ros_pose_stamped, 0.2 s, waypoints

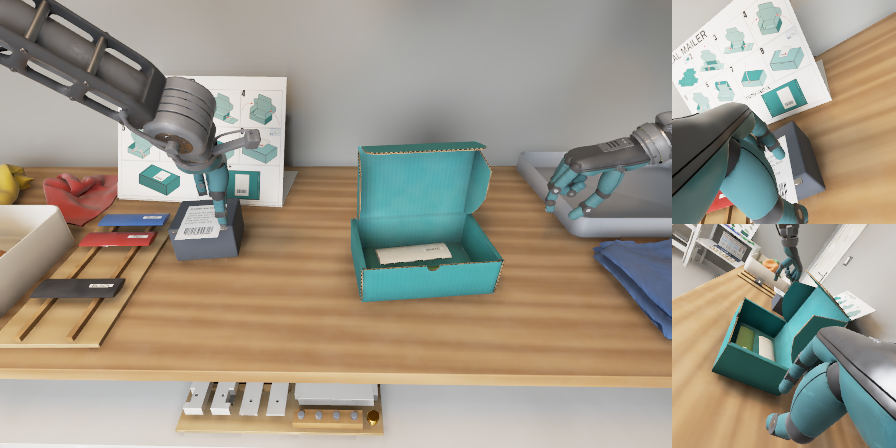R -136 -254 126, 14 21 -97, 55 79 26, 14, tips 15 27 124, 15 67 125, 7 43 74, -10 40 66. L 114 277 132, 2 0 -100, -98 18 -2, 36, tips 15 -12 125, 15 -82 125, 6 -44 74, -10 -40 66. Base. Camera -486 324 471, 76 -33 -55, -41 -91 -1
right_pose: {position: {x: -0.1365, y: -0.2537, z: 0.1263}, orientation: {x: 0.298, y: 0.946, z: 0.124, w: 0.037}}
right_gripper: {position: 0.0138}
right_thumb: {thumb_x: 0.0151, thumb_y: 0.0265, thumb_z: 0.1243}
right_index: {index_x: 0.0152, index_y: 0.0675, index_z: 0.1255}
right_middle: {middle_x: 0.0065, middle_y: 0.0432, middle_z: 0.0737}
right_ring: {ring_x: -0.0098, ring_y: 0.0402, ring_z: 0.0662}
left_pose: {position: {x: 0.1136, y: 0.2766, z: 0.1315}, orientation: {x: -0.641, y: 0.767, z: -0.008, w: 0.008}}
left_gripper: {position: 0.0361}
left_thumb: {thumb_x: 0.0152, thumb_y: -0.0117, thumb_z: 0.1246}
left_index: {index_x: 0.0152, index_y: -0.0819, index_z: 0.1251}
left_middle: {middle_x: 0.0064, middle_y: -0.0436, middle_z: 0.0742}
left_ring: {ring_x: -0.0097, ring_y: -0.0399, ring_z: 0.0657}
base: {forward: 0.0000, left: 0.0000, turn_left: 0.000}

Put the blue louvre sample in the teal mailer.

right_pose: {position: {x: -0.1364, y: -0.2538, z: 0.1262}, orientation: {x: 0.298, y: 0.946, z: 0.124, w: 0.037}}
right_gripper: {position: 0.0139}
right_thumb: {thumb_x: 0.0152, thumb_y: 0.0264, thumb_z: 0.1249}
right_index: {index_x: 0.0157, index_y: 0.0676, index_z: 0.1255}
right_middle: {middle_x: 0.0065, middle_y: 0.0432, middle_z: 0.0739}
right_ring: {ring_x: -0.0098, ring_y: 0.0402, ring_z: 0.0663}
left_pose: {position: {x: 0.1588, y: 0.3087, z: 0.1325}, orientation: {x: -0.621, y: 0.784, z: -0.008, w: 0.008}}
left_thumb: {thumb_x: 0.0144, thumb_y: -0.0121, thumb_z: 0.1246}
left_index: {index_x: 0.0152, index_y: -0.0813, index_z: 0.1251}
left_middle: {middle_x: 0.0064, middle_y: -0.0436, middle_z: 0.0743}
left_ring: {ring_x: -0.0097, ring_y: -0.0399, ring_z: 0.0658}
